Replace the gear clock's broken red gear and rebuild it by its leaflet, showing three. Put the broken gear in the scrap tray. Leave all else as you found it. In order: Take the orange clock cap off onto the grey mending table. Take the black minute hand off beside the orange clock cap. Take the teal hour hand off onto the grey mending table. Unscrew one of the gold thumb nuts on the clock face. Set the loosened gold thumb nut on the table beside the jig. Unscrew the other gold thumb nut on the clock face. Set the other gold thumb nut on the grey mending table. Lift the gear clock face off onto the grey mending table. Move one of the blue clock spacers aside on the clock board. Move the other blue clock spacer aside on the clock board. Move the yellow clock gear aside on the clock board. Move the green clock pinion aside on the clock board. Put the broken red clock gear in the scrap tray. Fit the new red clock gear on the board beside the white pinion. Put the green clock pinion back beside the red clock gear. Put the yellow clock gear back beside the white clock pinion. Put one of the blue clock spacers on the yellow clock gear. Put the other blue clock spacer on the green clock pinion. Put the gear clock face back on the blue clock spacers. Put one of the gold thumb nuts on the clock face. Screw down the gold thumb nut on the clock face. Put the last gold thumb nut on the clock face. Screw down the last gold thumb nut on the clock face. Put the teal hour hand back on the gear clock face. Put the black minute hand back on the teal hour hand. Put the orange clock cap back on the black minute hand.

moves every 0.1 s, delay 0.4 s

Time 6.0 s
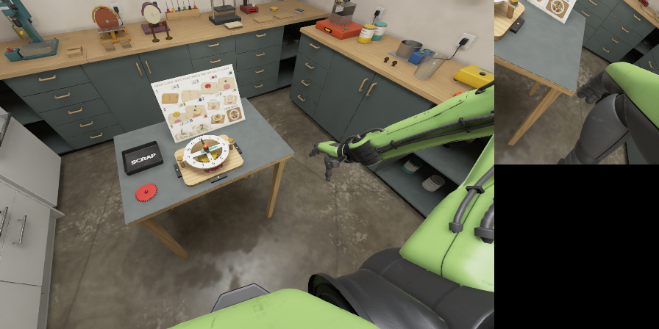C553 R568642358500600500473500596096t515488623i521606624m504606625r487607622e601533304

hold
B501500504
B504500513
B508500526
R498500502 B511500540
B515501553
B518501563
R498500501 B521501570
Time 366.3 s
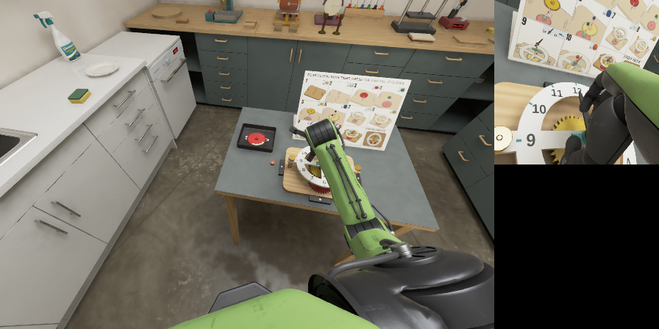C553 R563640370499600501563499578021t517522606i517572607m506544574r490540566e573620286

R463510509500482500500
R463516509500482500500
R464522509500483500500
R471528507500487500500
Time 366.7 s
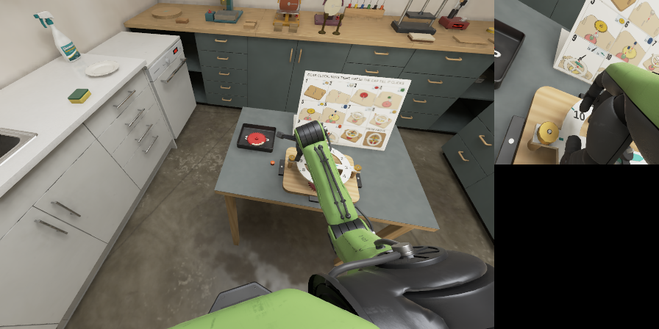C553 R550643374500600500541500591021t517522606i517572607m506544574r490540566e565624287

R479530505500490500500
R487526503500494500500
R491518502501496501500
R495509501
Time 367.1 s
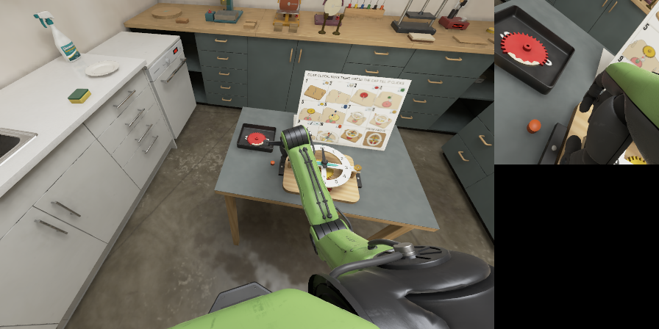C553 R535650378500600500517500598021t517522606i517572607m506544574r490540566e554626287

hold
R500500500500500500500
hold
R500500500
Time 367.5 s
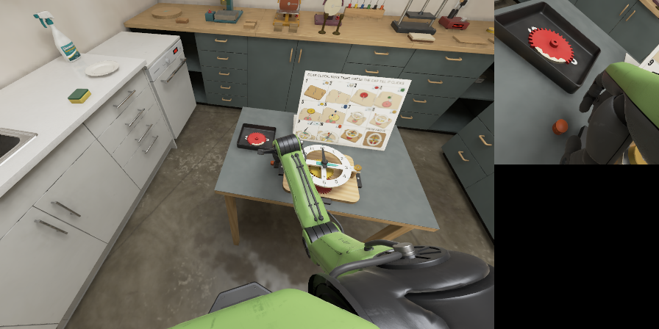C553 R530660379500600500509500600021t517522606i517572607m506544574r490540566e549628286

R498504501500499500500
R497509502500498500500
R496514503500498500500
R497516503500498500500t500504500i500496500
R498514502t501505500
R499510500i501495500
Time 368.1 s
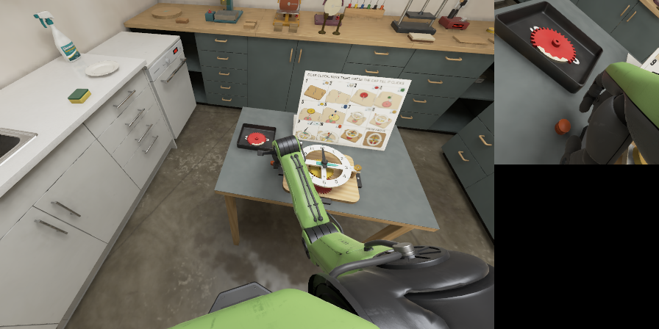C553 R530661379500600500508500600021t517522606i517572607m506544574r490540566e549628286

R500505499i501495500
hold
Rt500501500i500496500
Rt500502500i500496500
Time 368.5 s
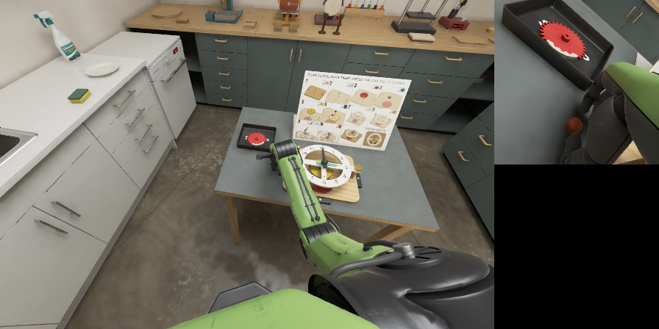C553 R529666380500600500506500600017t517525606i517569607m506544574r490540566e547628285

Rt500503500i500496500
R500500500t500504500i500495500
Rt500504500i500495500
Rt500499500i500499500
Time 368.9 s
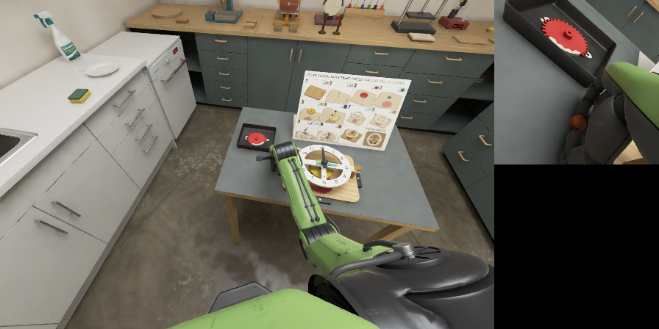C553 R529668380500600500506500600012t518528606i518564607m506544574r490540566e547628285

Rt501505497i501495497m500500499r500500498
Rt501512494i502489493m500500497r500500497
Rt502517492i503486491
Rm500500497r500500497
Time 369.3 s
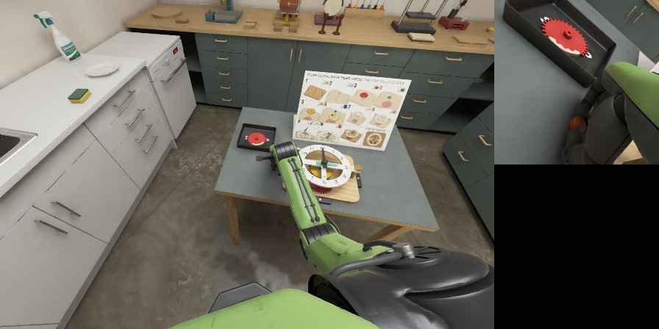C553 R529668380500600500506500600006t517531607i518560608m506544574r490540566e547628285

Rt501517492i503484491m500500497r500500497
Rm500500497
Rm500500497r500500497
Rt502516491i502483490m500500497
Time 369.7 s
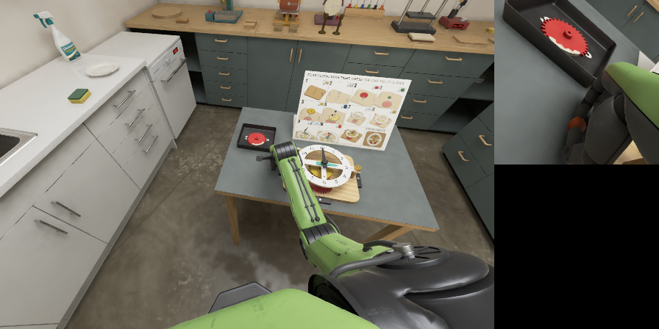C553 R529668380500600500506500600005t518532606i518560607m506544571r490540563e547628285

hold
Rm500500497r500501497
hold
hold
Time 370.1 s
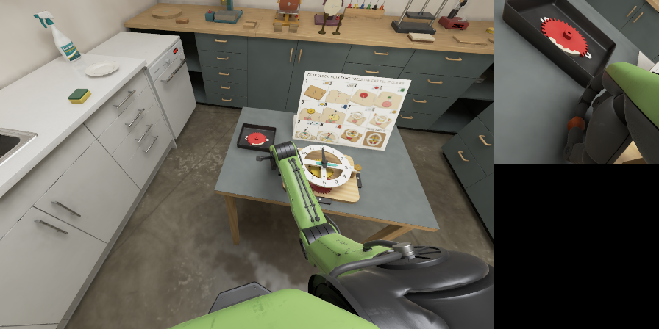C553 R529668380500600500506500600005t517532607i520560608m506544568r490540560e547628285

R500501500m500501498r500501499
hold
R500502500
hold
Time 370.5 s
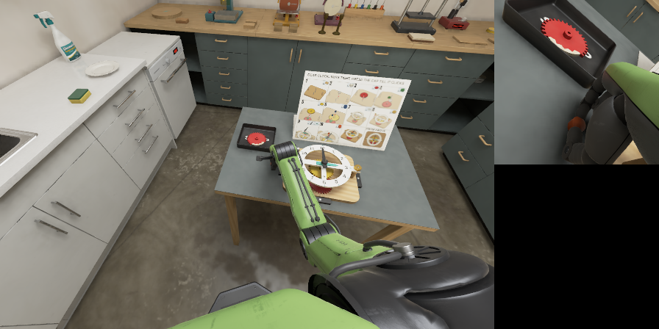C553 R529668380500600500506500600005t518532607i518560608m506544564r490541556e547628285

hold
R500498500
R500493500
R500487500500501500500
R501480500500502500500
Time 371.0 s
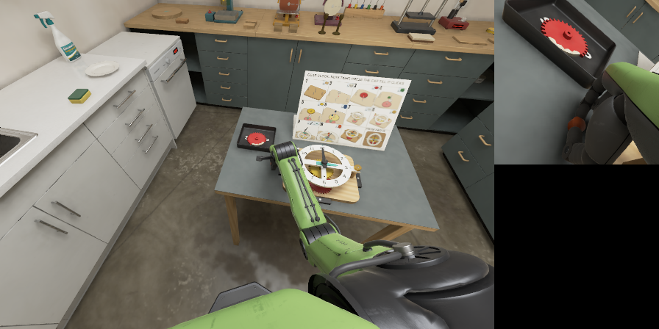C553 R529668380500600500506500600006t518532607i518560608m506545563r490542556e547628285

R507473498500504500500
R513466496500507500500
R521462494500510500500
R527461492500513500500
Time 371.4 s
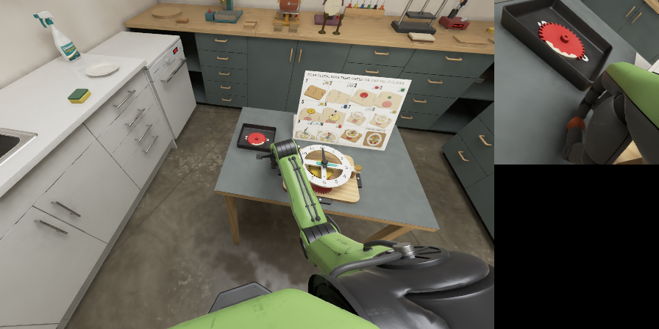C553 R529664380500600500506500600006t518532607i518560608m506545563r490542556e547628285

R533469490500515500500
R538480489500517499500
R541489488501518499500
R541492489501518499500
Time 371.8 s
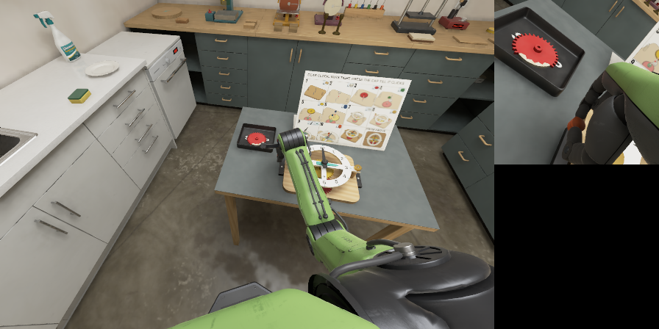C553 R535650378500600500518500598006t518532607i518560608m506545563r490542556e552627287

R539494489501518499500
R538495489501518499500
R536497489500518499500
R534498490500518499500
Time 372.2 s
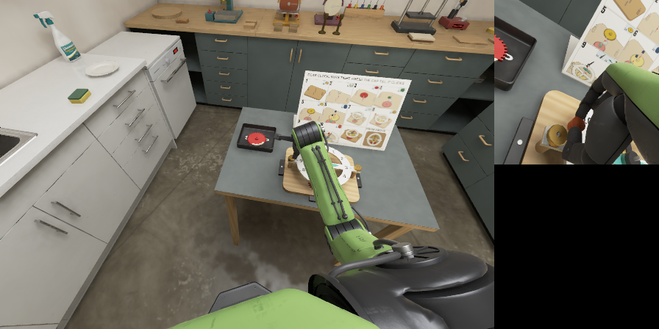C553 R551642374500600502541498591006t518532607i518560608m506545563r490542556e563624287

R530499492500516499500
R525501493500513499500
R518501494500510499500
R512501496500507500500
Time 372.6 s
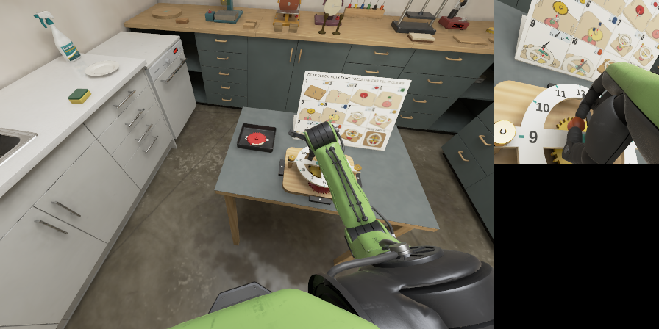C553 R566641369502600502563497578005t518532607i518560608m506545563r490542556e574621284

R506501498500504500500
R503500499
hold
hold
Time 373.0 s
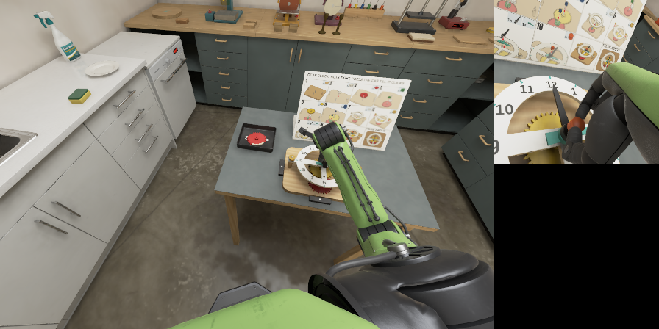C553 R575641367503600502575497566006t518532607i518560608m506545563r490542556e580618283

R500502501
R501504502500499500500
R500506501
R500506500500499500500
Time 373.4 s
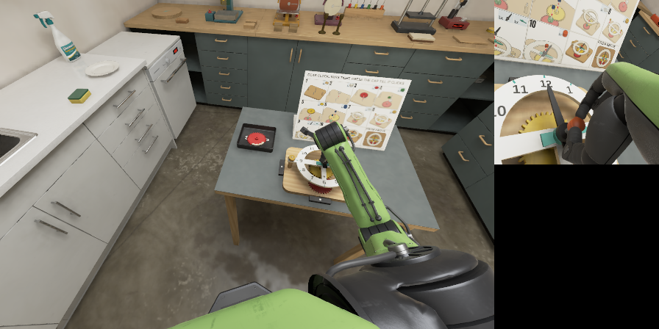C553 R576641366503600502577496564006t518532607i518560608m506545563r490542556e581618283

hold
Rt500516491i504483488r500501500
hold
hold
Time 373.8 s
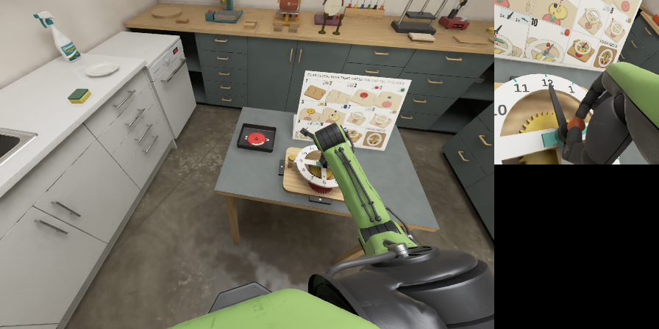C553 R576643367503600502576497564006t518532607i518560608m506545563r490542556e581618283

R500502500500499500500
R500505500t500512494i503486491r500500499
R500506500500499500500t499507497i502490494m500501499
R499506500500499500500t499506497i502491494
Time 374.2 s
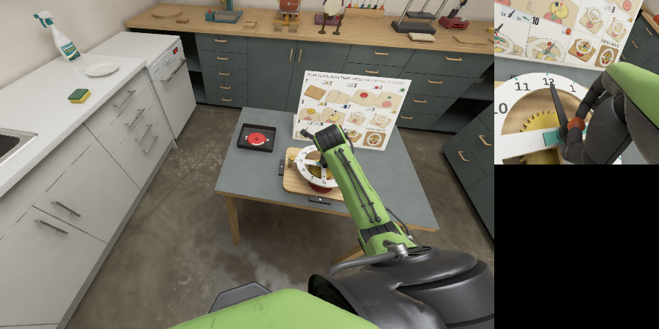C553 R576643367503600502576497565005t518532607i518560608m506545563r490543556e581618282

R499506500500498500500t500507497i502490494
R500508500t500509496i502488493m500500501
Rt500511495i502487493r500500501
Rt501512494i503485492
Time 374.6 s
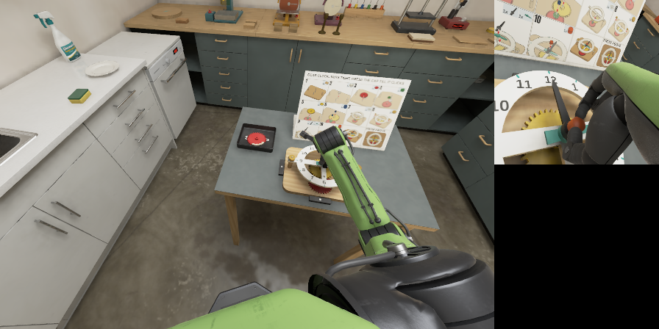C553 R576645367503600502575496566006t518532607i518560608m506545562r490543555e581619282

Rt502514493i504484490
Rt502516492i504482489
Ri504482490
R500504499
R500501499499501500500
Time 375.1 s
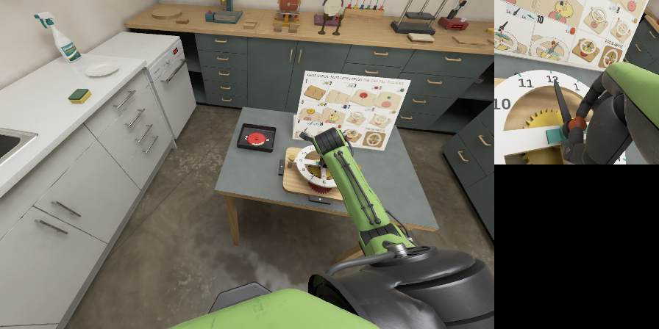C552 R576646368503600503574496567006t517532606i518560607m506546563r490543556e581619282

R500499499
R500497499500502500500
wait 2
Rt502512494i503486492
Rt500504498i501495498
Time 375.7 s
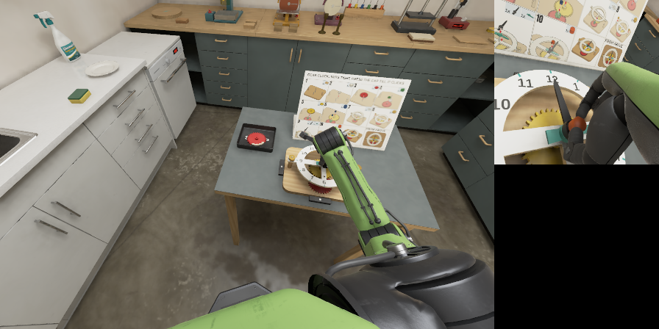C553 R576645367503600502575497566006t517532607i518560608m506546563r490543556e581619281

Rt500499500i500501500
R499498500t499498500i499502500
Rt499496501i499504500
Rt499495499i499504499
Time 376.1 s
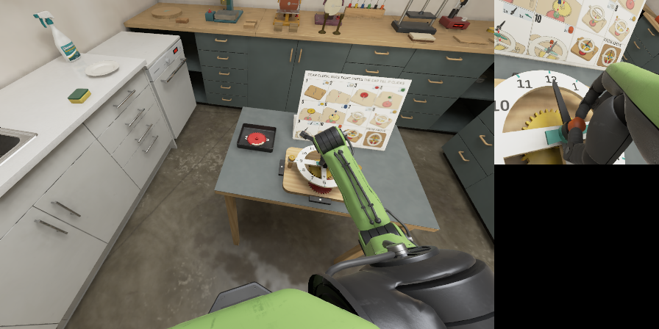C553 R576645367503600502575497566006t517532607i519560608m506546563r490543556e581619281

Rt500491499i499510499m500499505r500498504
Rt500494499i499508499m500498507r500499505
Rm500498507r500499505
Rm500500506r500499506
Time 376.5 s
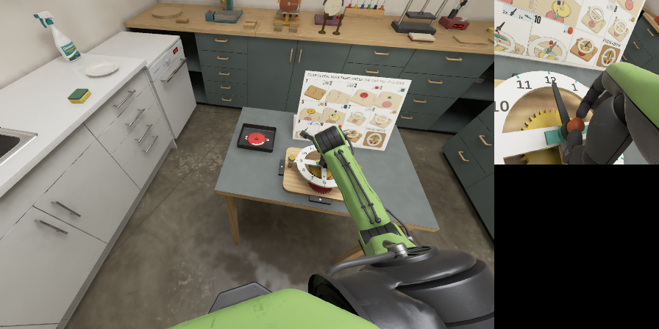C553 R576645367503600502576496565011t517529608i518563609m506546563r490543556e581619282

R500499500m500500504
R500494500500501500500m500500503r500499504
R500488500500502500500
R499481500501501499500
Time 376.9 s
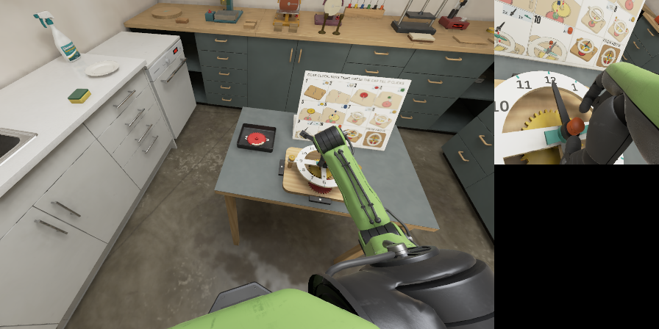C553 R576645367503600502575496565021t517522606i517572607m506543570r490542561e581619282

R500477498502499497500t500496500i500504500
R504474494504497495500t498489507i498512509
R509474489505497493500t499486514i499517517
R517478482506501492500t499487515i499513514
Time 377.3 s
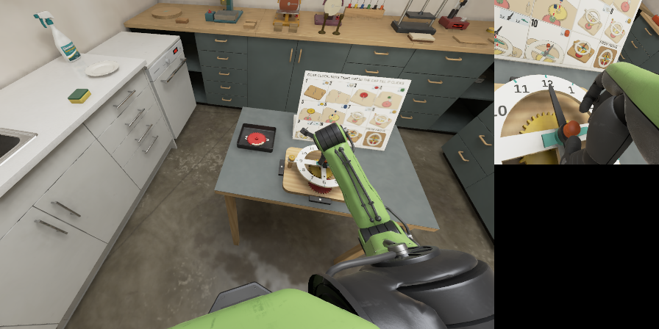C553 R576641367503600503577496564021t517522606i517572607m506543574r490540566e581618283

R523483477507504492500
R526487473507506492500
R526488473507506492500t500498501
R524488475506507492500
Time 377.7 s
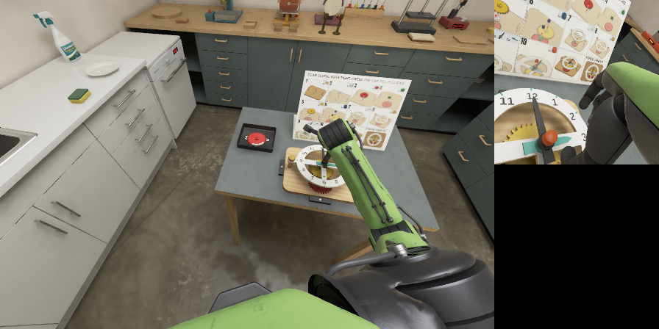C553 R579631364510599509574486566040t515510617i515587621m506543574r490540566e586615282

R522489478505507493500
R517492483503506494500
R512495488502504496500
R506497494501503498500
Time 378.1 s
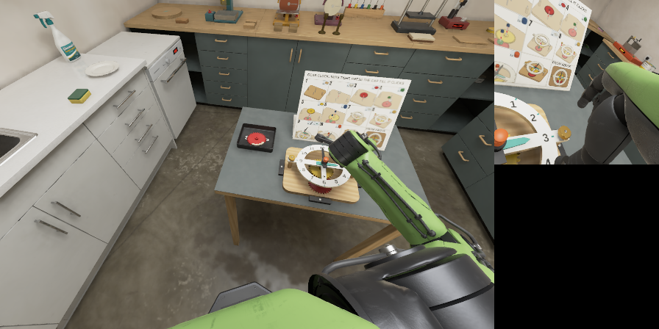C553 R590625354523596518576471558047t515505623i515589624m506543574r490540566e601606273

hold
hold
hold
hold
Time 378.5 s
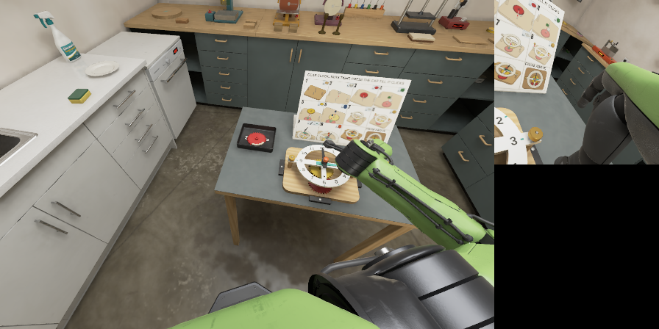C553 R597622347531593521578463550048t515504623i515589624m506543574r490540566e610596269

hold
hold
hold
hold
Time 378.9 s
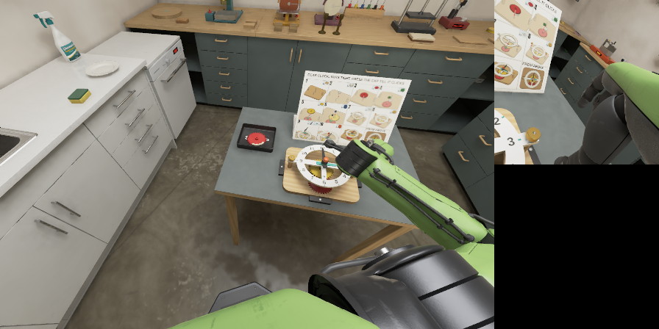C553 R597622347531593520578463550048t515504623i515589624m506543574r490540566e610595269

hold
hold
hold
hold
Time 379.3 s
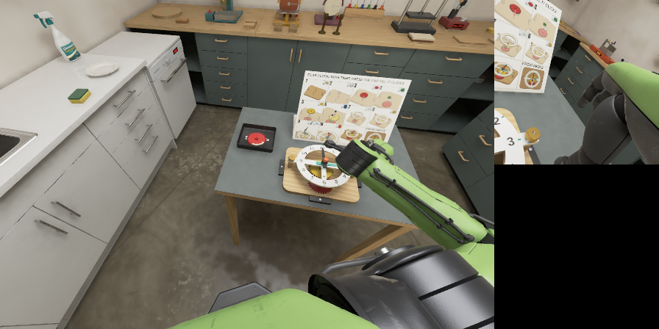C553 R597622347531593520578463550048t515504623i515589624m506543574r490540566e610595269

hold
hold
hold
hold
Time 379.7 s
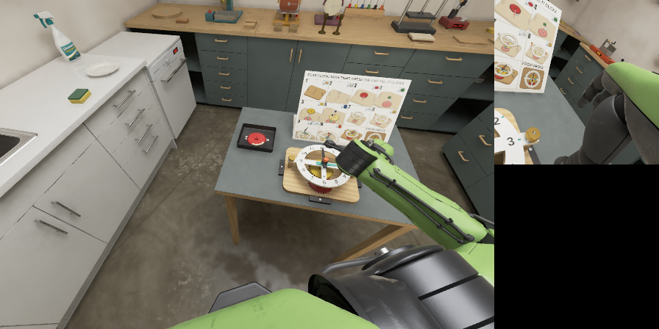C553 R597622347531593520578463550048t515504623i515589624m506543574r490540566e610595269

done
